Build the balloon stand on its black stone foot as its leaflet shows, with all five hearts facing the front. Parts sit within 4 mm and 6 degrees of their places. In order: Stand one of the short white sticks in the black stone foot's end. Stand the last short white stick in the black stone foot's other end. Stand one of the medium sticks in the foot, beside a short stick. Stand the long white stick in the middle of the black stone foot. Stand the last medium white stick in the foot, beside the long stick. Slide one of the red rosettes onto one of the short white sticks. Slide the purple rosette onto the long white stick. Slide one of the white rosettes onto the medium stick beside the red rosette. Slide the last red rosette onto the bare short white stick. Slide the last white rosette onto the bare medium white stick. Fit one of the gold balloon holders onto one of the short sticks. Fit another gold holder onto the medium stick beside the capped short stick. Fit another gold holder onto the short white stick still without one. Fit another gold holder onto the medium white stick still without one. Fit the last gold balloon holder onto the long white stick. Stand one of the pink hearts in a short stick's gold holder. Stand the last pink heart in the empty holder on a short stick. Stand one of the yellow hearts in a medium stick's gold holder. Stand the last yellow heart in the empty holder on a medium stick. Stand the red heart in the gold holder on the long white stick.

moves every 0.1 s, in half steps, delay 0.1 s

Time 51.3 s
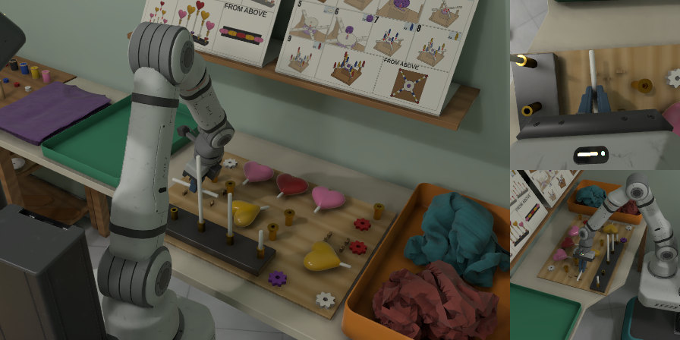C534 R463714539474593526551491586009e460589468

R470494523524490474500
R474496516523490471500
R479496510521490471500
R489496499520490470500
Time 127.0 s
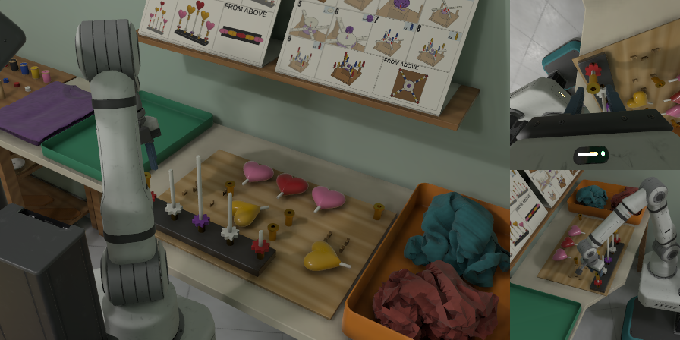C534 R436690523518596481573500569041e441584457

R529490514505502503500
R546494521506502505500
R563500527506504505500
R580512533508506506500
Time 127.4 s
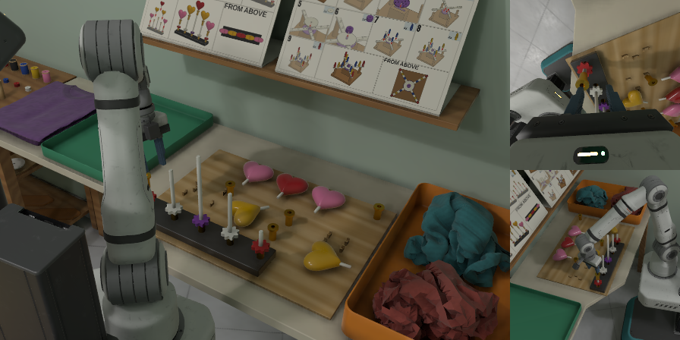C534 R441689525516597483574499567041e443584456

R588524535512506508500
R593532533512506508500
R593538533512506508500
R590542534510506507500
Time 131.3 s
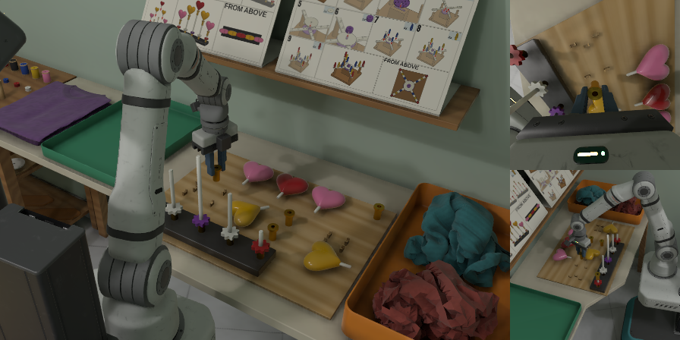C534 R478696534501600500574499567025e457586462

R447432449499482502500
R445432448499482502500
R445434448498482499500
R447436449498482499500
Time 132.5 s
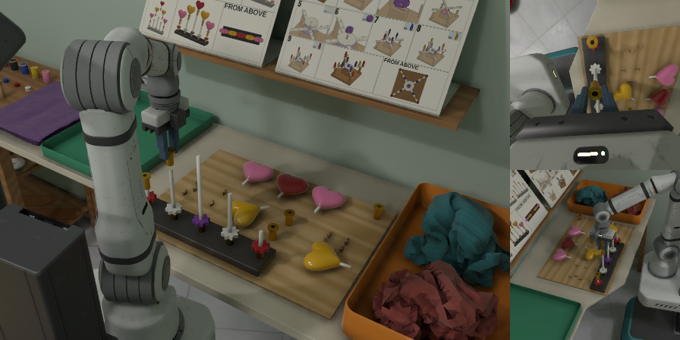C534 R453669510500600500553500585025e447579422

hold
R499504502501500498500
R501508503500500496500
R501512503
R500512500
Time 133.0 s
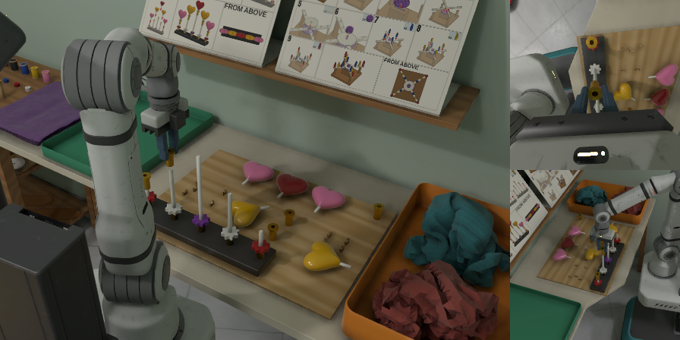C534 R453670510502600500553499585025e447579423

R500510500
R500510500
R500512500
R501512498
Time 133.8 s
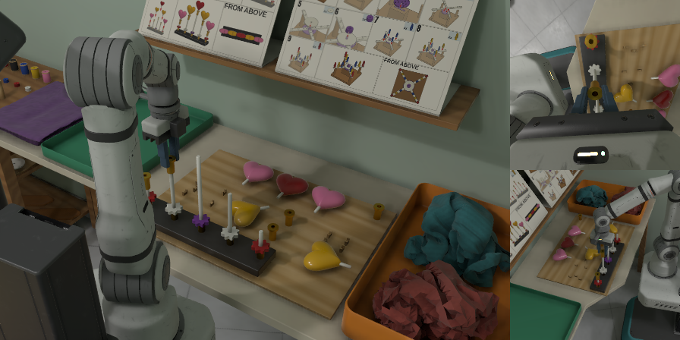C534 R453675510502600500553499585025e447579425

R500512500
R500512500
R500508500
R500504500
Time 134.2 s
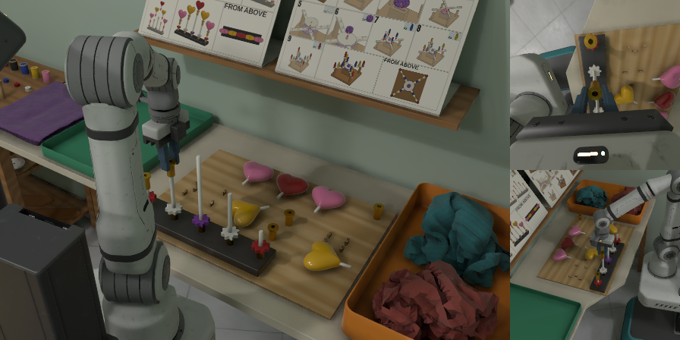C534 R453677510502600500553499585025e447579426

hold
hold
R501500498500500500516
hold
R500500500
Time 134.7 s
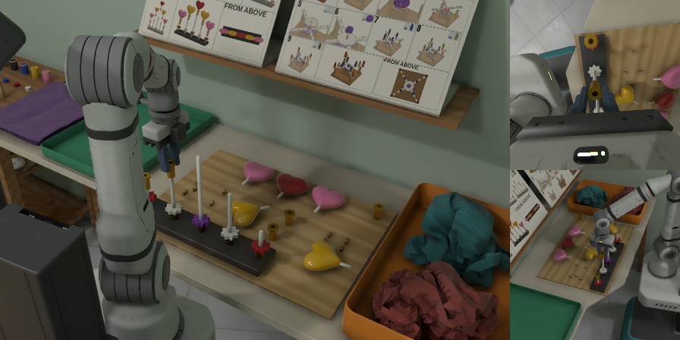C534 R454678510502600500553499585031e447579426

hold
hold
R500500500
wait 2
R500488500
R500478500
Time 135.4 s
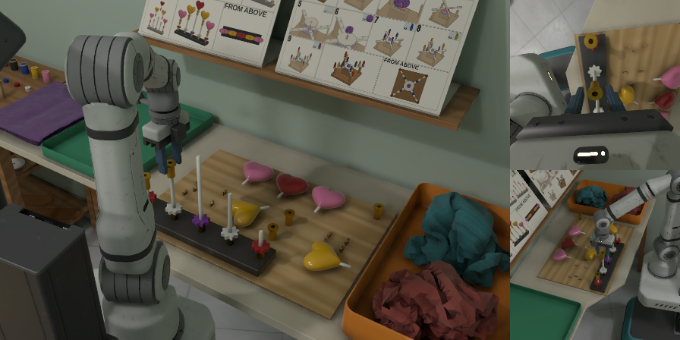C534 R453678510502600500553499585041e447579426

R503476499
R506482501
R510488503
R516492504
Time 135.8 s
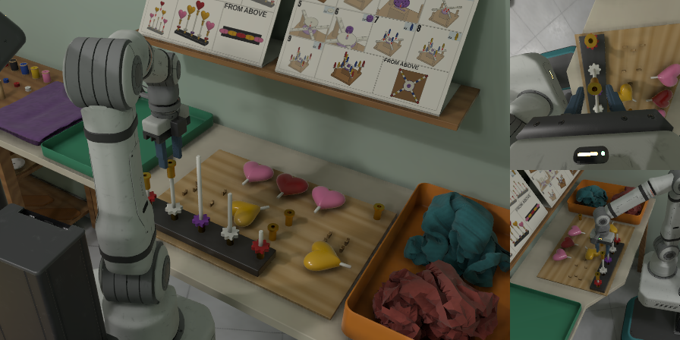C534 R454674510502600500553499585041e447579425

R526494506
R537496507
R553502511
R569508514497502501500
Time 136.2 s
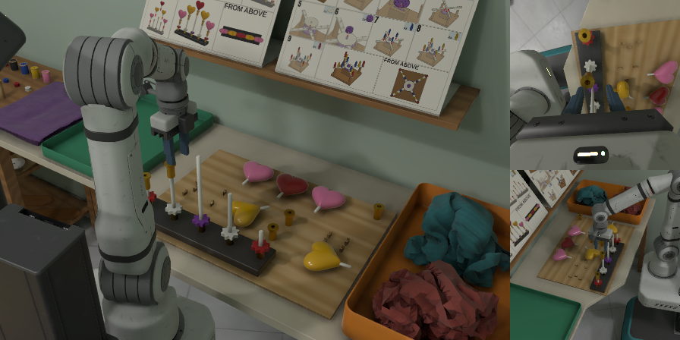C534 R459672511502600500553499585041e447579426

R584516515
R595524516500502500500
R597532511500502500500
R597538508500502500500
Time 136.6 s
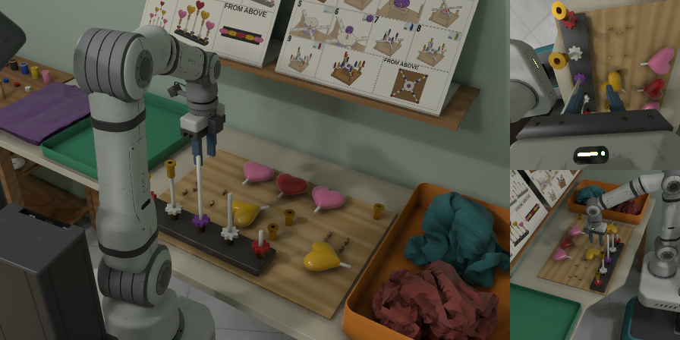C534 R476675515501600499554500584041e449580434

R594546505
R590550498
R588554495501502498500
R586558494503502499500
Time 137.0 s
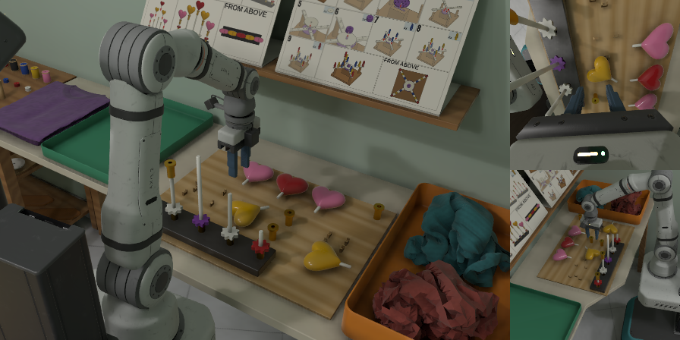C534 R497685515500600499555501584041e457581445

R586560494
R582560492
R575558493501502498500
R564554492
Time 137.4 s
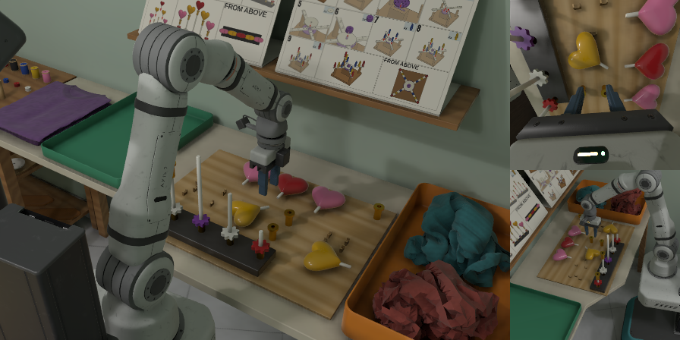C534 R515697514500600500555500583041e468585454

R550550494
R534544495
R519526498
hold
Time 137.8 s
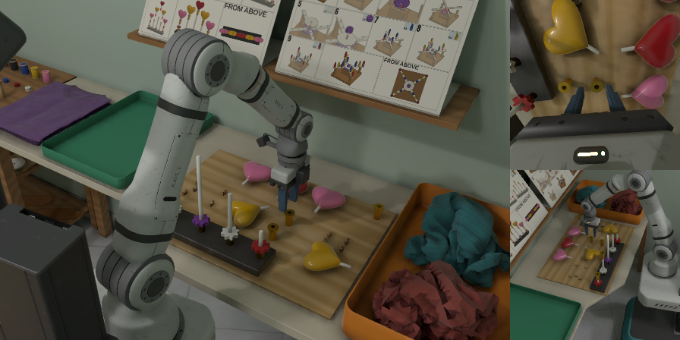C534 R526708512500600500556500583041e477590460

hold
hold
R499512502
R499524502
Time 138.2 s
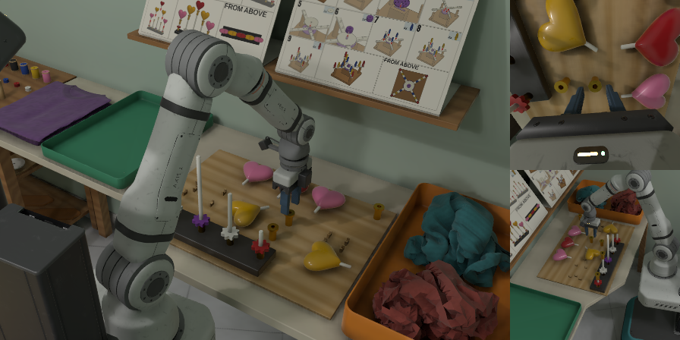C534 R527709512501600500556500583041e478590460

R498528499
R498526499
R500518500
R500512500
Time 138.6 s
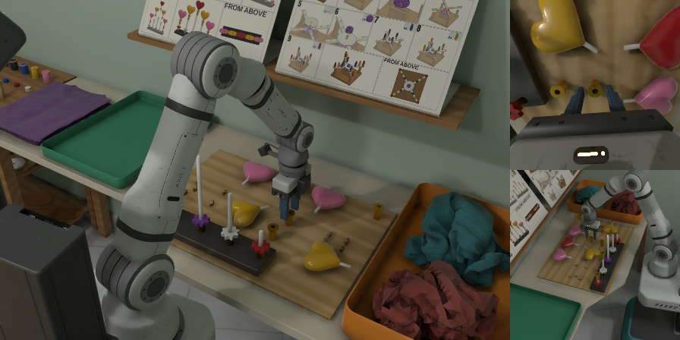C534 R527715512501600500556500583041e480592463

hold
hold
R500500500
hold
R500500500500500500460
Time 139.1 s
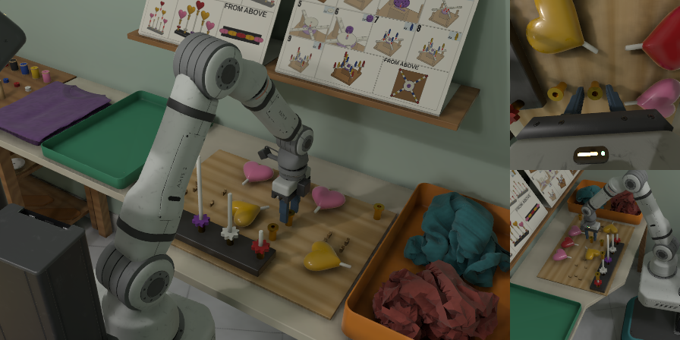C534 R527716512501600500556500583041e481593463

hold
hold
hold
hold
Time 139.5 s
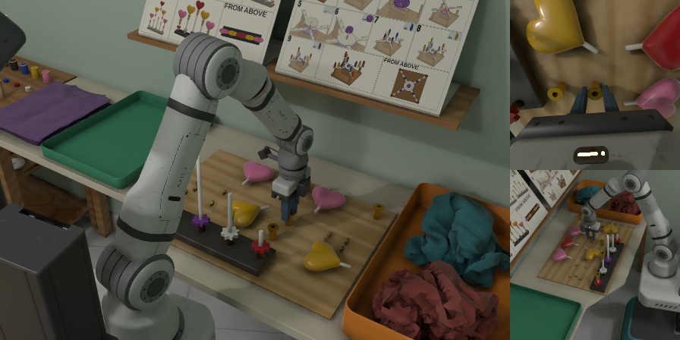C534 R527716512501600500556500583027e481593464

hold
R498476495
R495452488500498500500
R484440470500492500500
R474440449500486500500
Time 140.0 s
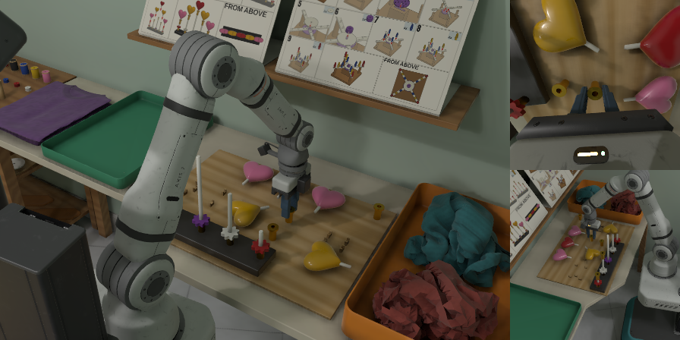C534 R526711511501600500556500583027e478591461

R465438431500484500500
R460438424499482502500
R457440420499480502500
R457442420499480502500
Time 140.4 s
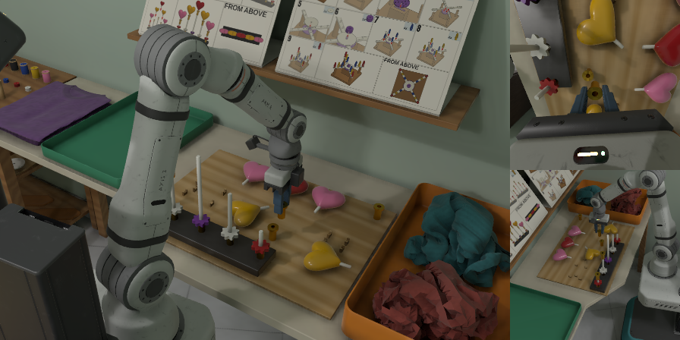C534 R519698498501600501546499589027e466583446

R458446423498482499500
R462456429498484499500
R469476442497488501500
R477492457499490502500
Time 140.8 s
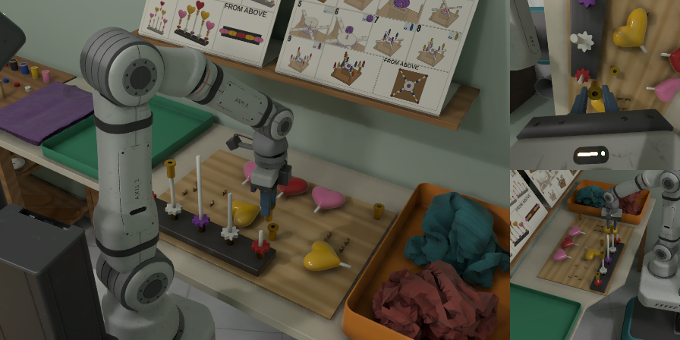C534 R510687482501600501533499594027e450579430

R488500479
R496500494
hold
hold
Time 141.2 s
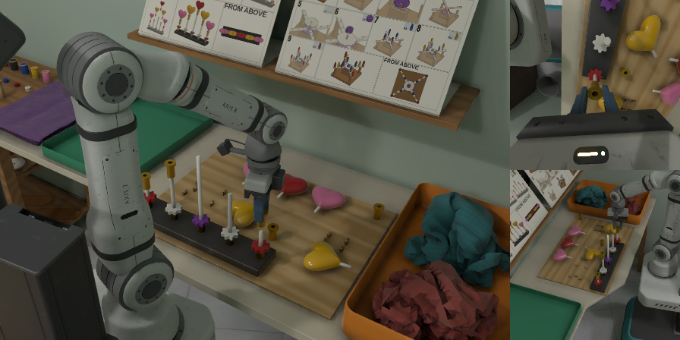C534 R507686476501600500529500596027e445579425

R500500500
R500504500
R500508500498500499500
R500512500
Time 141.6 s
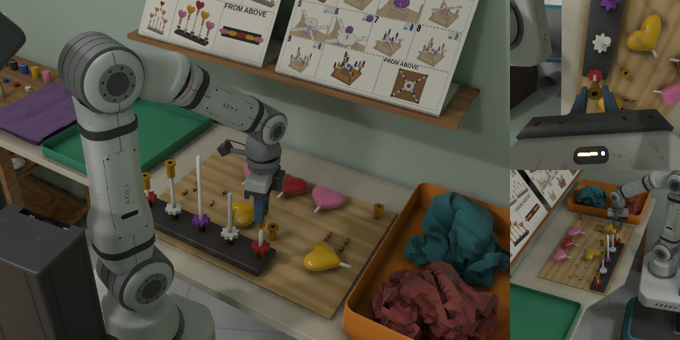C534 R507687476501600500529500596027e446579426

R500512500
R500510500
R500510500
R500512500
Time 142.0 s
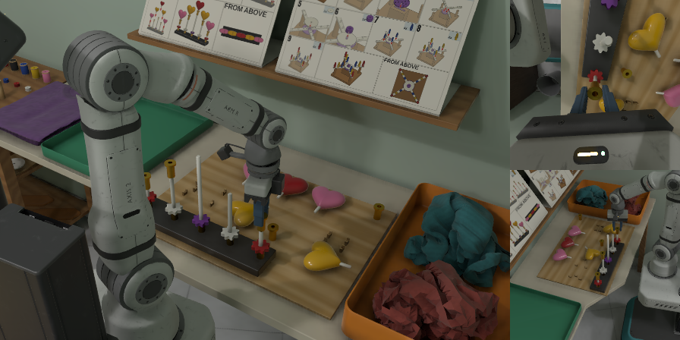C534 R507689476501600499529500596027e447579427

R500512500
R500510500
R500510500
R500512500
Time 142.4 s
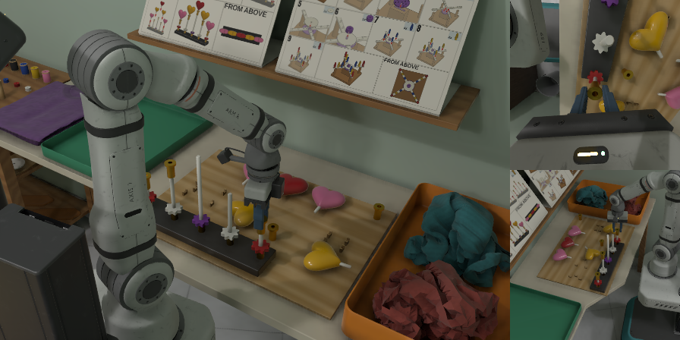C534 R507691476501600499529500596027e448579428

R500512500
R500510500
R500510500
R500510500
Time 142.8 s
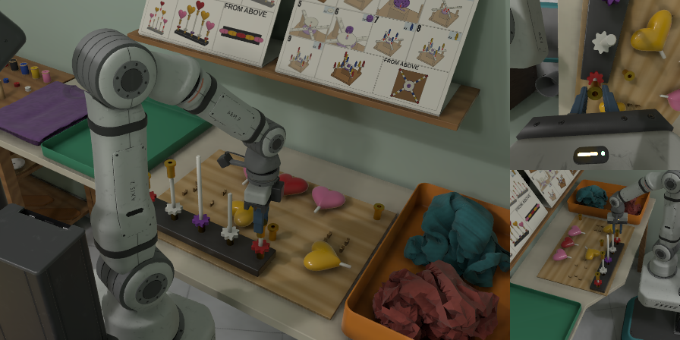C534 R507694476501600499529500596027e450579429

hold
hold
R500500500500500500514
hold
hold
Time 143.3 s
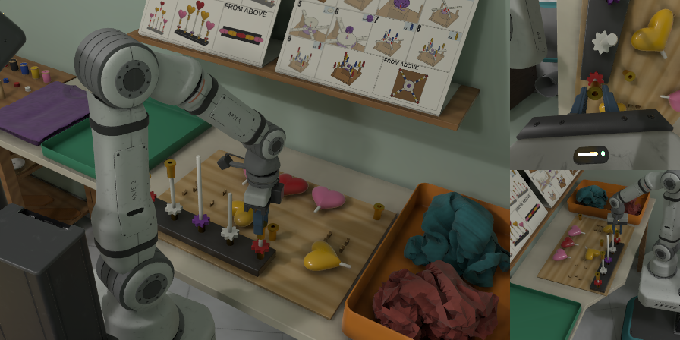C534 R507695476501600499529500596027e450579429

hold
hold
hold
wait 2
R500488500
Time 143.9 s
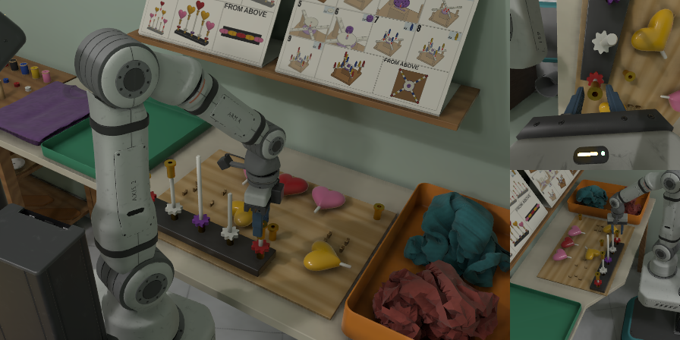C534 R507695476501600499529500596041e450579430

R500478500
R504476502
R507482504501498498500
R513488506
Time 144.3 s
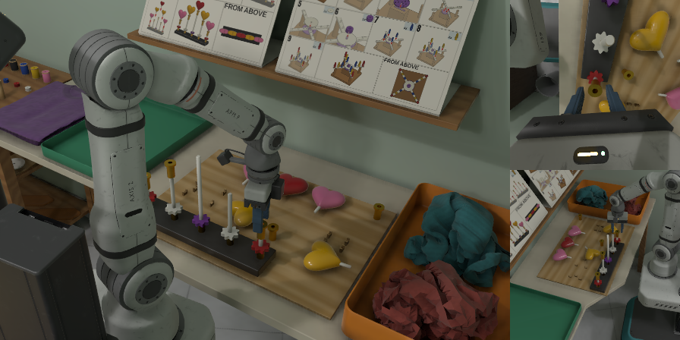C534 R508692476501600500529500596041e449579428

R518492509499498497500
R532494516498496495500
R546496523498494490500
R568504534498490486500
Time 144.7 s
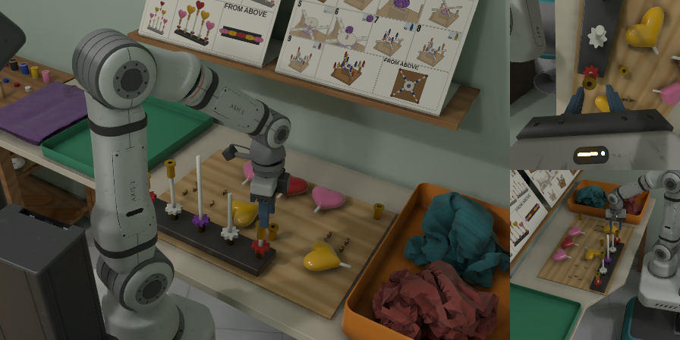C534 R512690478503600499527500596041e450579429

R585510545497488483500
R593514551497488483500
R593518551498488481500
R595520552498486481500
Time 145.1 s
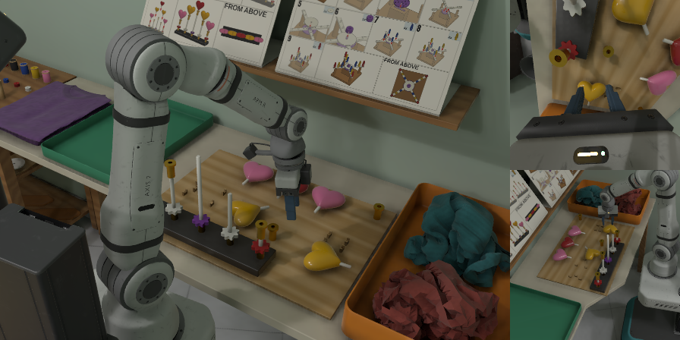C534 R528691487514599498519499598041e461581439

R594520554498486481500
R595522552500488482500
R593522551500488482500
R595522552499486479500
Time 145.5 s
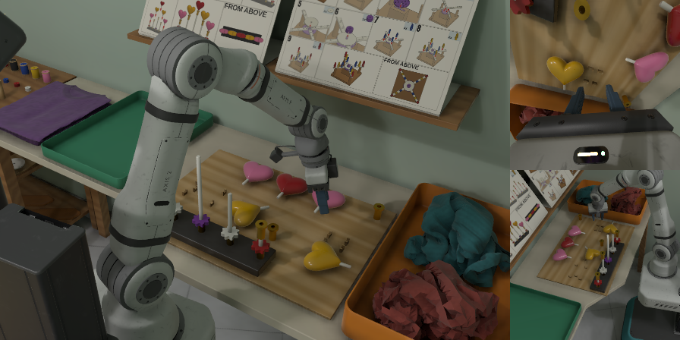C534 R548696498527596498510499600041e474586450

R594522554499486479500
R593522551500486482500
R591524550500486482500
R584524547500488482500
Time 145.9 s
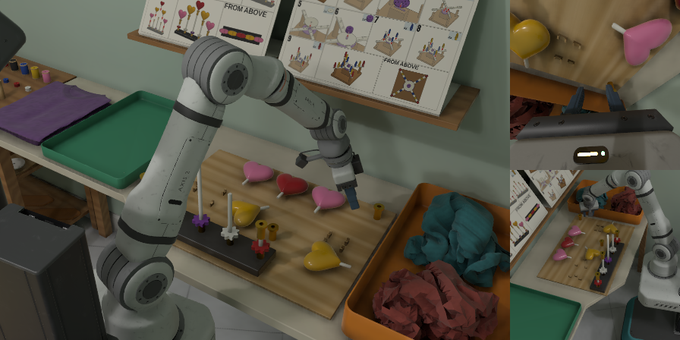C534 R568701509539592501500499600041e486594460

R575524542501490485500
R560526532500492487500
R542528523500492491500
R521518513
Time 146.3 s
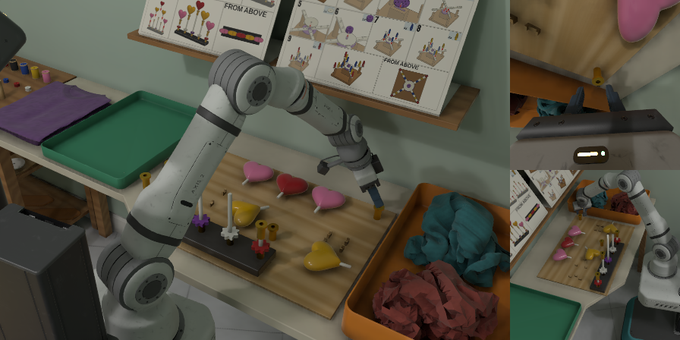C534 R583705517548588504493500600041e496602467

hold
R501496498501500498500
R500498500
hold
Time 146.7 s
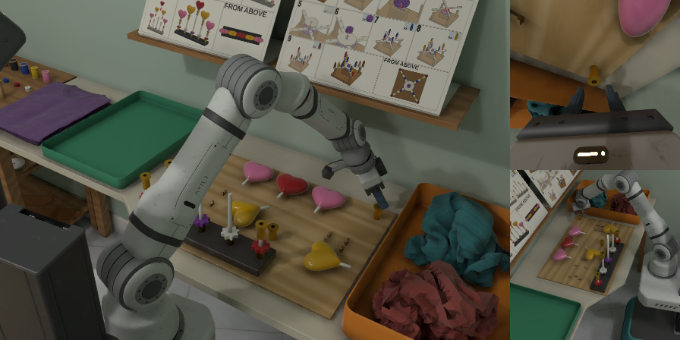C534 R587708520550586505490500599041e498604469

R500502500
R500510500
R501522498
R500528500
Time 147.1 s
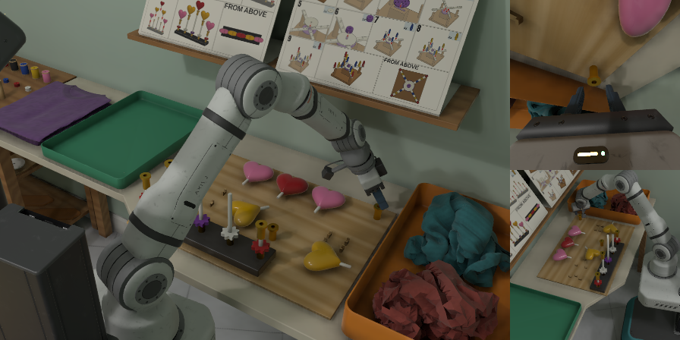C534 R587709520550586505490500600041e498605469

R500528500
R498520499
R501512498
hold
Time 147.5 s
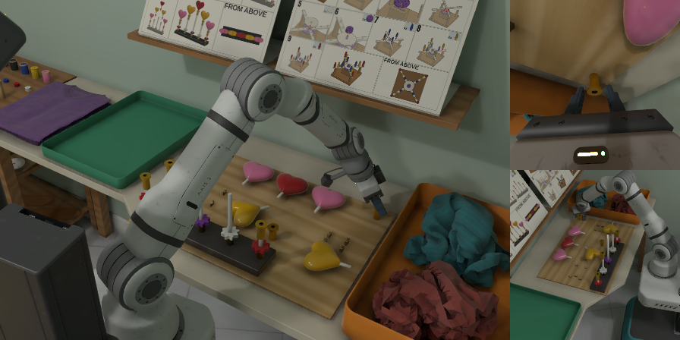C534 R587715520550586505490500600041e500607471

R500502500
hold
hold
R500500500500500500460
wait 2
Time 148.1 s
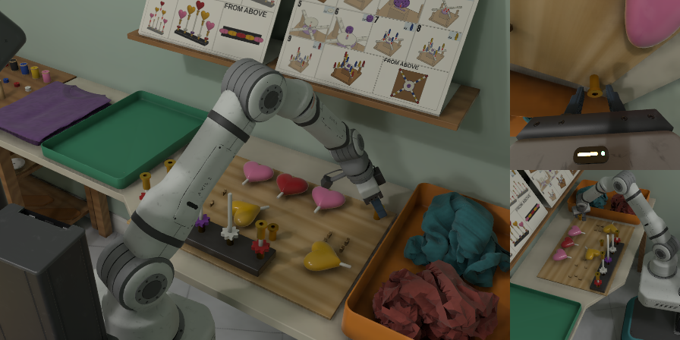C534 R587716520550586505490500600041e501607471

hold
hold
hold
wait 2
R495474497
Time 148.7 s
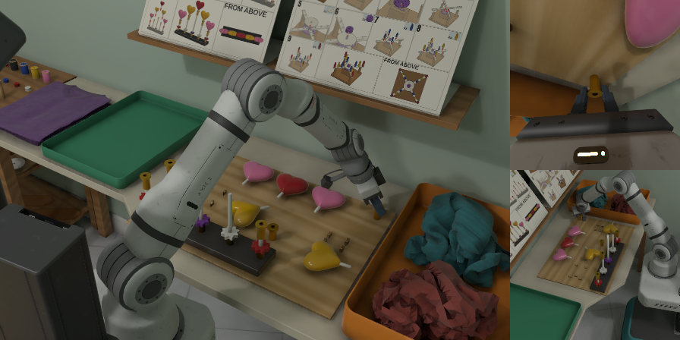C534 R587716520550586505490500600026e501607471

R485450495500502500500
R461440489499506502500
R437444482497508501500
R420446478497510501500
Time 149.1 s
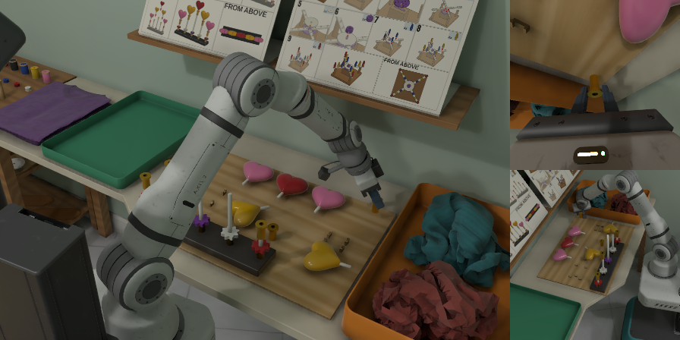C534 R585709519550586504491500600026e496602468

R409444472498512504500
R404448472498512504500
R403450471499512502500
R402452469497514501500
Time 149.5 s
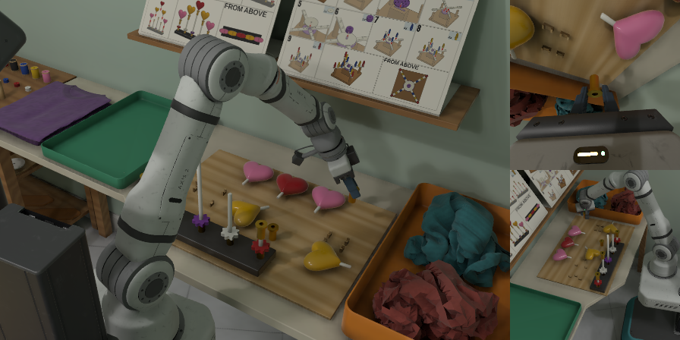C534 R565696513549587499500501600026e481592461

R402452469497514501500
R402454469499512502500
R400456468499512502500
R401458466499512502500
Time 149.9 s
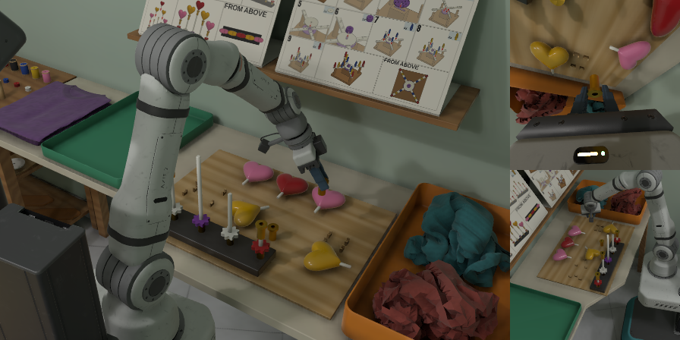C534 R544686507549587494509502600026e466584450

R401458466500512500500
R402458464500512500500
R400460463500512500500
R400462463500512500500
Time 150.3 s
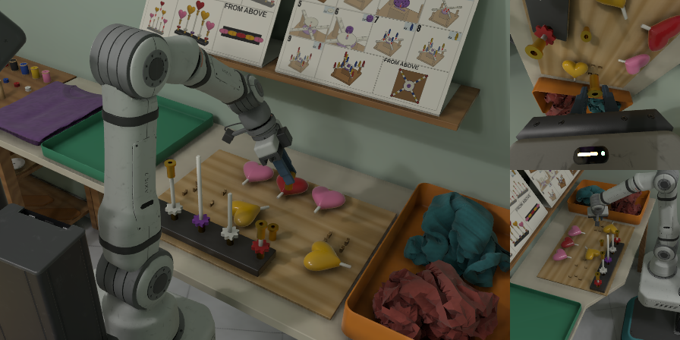C534 R523677500549587490517501598026e452580436

R403464462500510500500
R409468463500510500500
R416474467502510501500
R431488472502508501500
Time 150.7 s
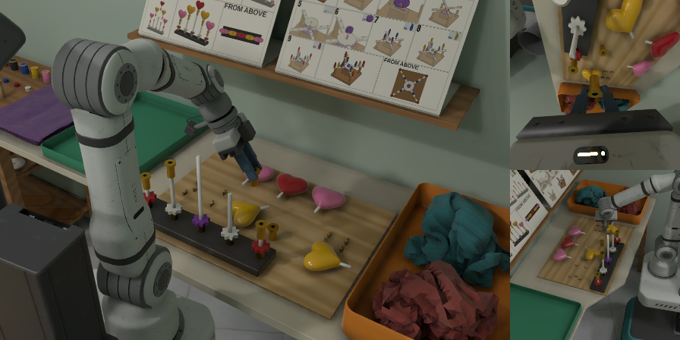C534 R504670493549586488524500597026e444580420

R450502479500506500500
R474506489
R490502497
hold
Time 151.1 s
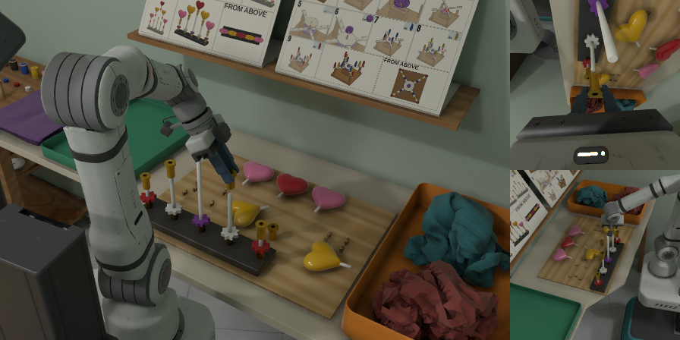C534 R491668487549586486529499596026e444580412

hold
hold
R500506500
R500510500
R500510500
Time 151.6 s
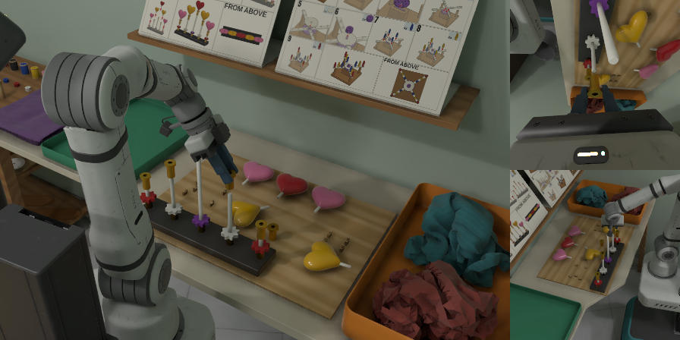C534 R491668487548586486529500596026e444580412

R500510500
R500512500
R500512500
R500510500
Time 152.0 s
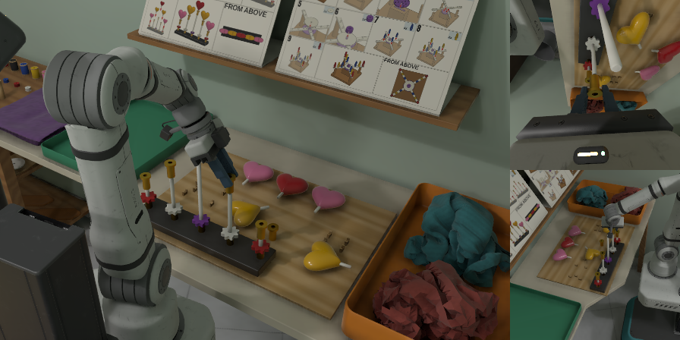C534 R491671487548586486529500596026e444580414

R500510500
R500512500
R500512500
R500512500
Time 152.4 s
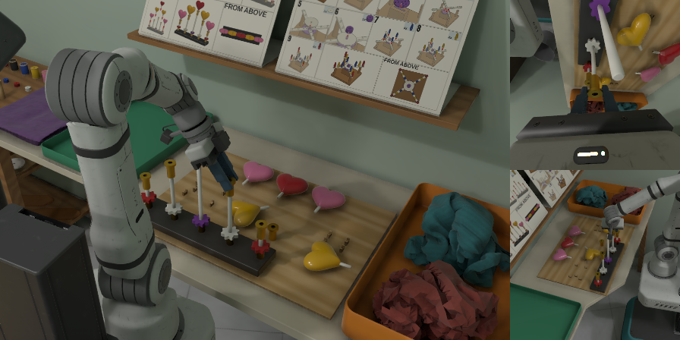C534 R491673487548586486529500596026e444580415

R500510500
R500510500
R500512500
R500510500
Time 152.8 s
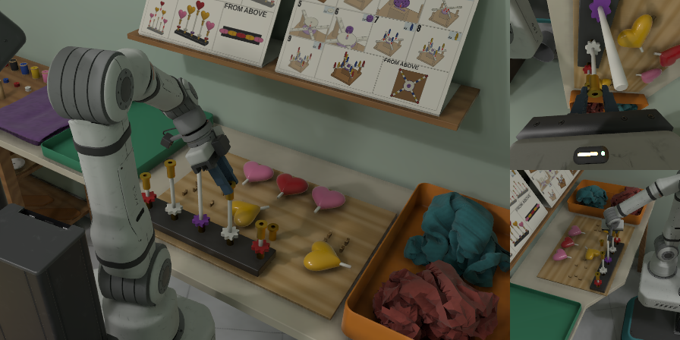C534 R491676487548586486529500596026e445580416

R500506500
hold
hold
R500500500500500500515
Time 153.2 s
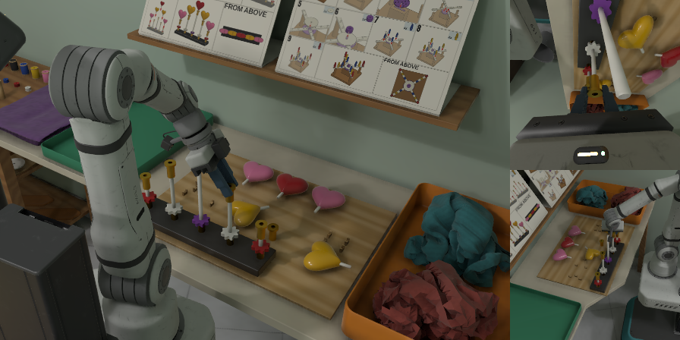C534 R491677487549586486529500596026e445580417

hold
hold
hold
hold
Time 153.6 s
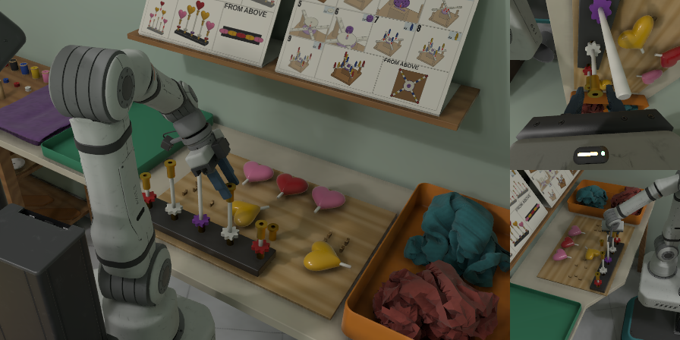C534 R491677487549586486529500596041e445580417

hold
R494484504
R489472504501502503500
R503478499502504505500
R522494496502506505500
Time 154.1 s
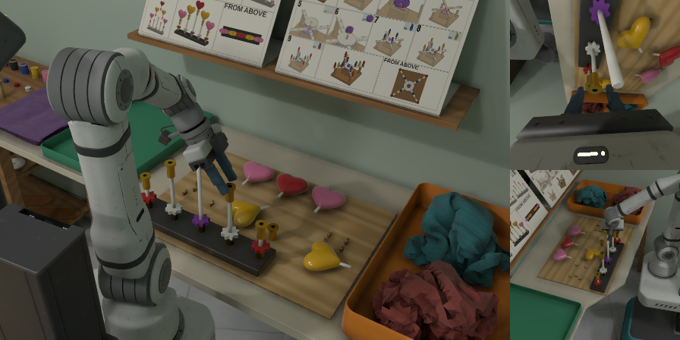C534 R489674488547587486530499596041e445580415

R530504497502508505500
R532510498501508507500
R544518502503508508500
R556526508504510511500
